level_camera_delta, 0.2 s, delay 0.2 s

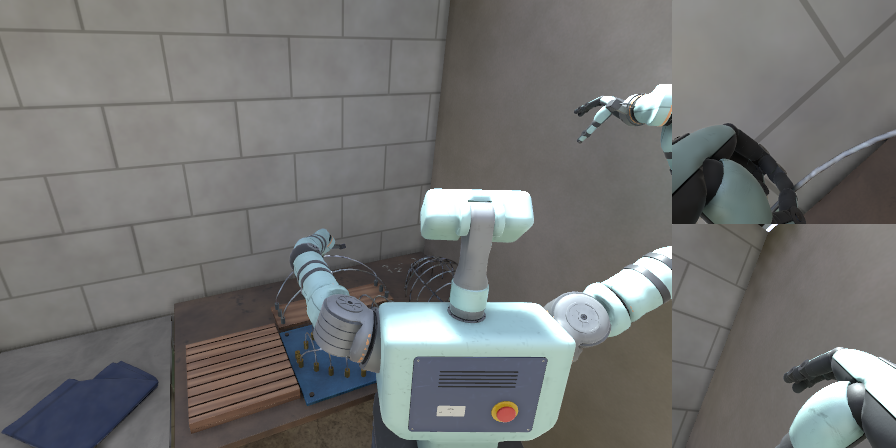R 600 139 920, -34 70 63, 29 -55 78, 81, tips 13 -10 103, 18 89 104, 3 90 105. L -66 722 1306, 3 96 27, 34 24 -91, 0, tips 14 -33 90, 16 -43 91, 5 -37 56. Base. Camera 827, 0 40 92, 100 0 0

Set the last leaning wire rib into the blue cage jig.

R500500500500500500500 L507484482487500495501t504482487i504516487m500499497 B500500500
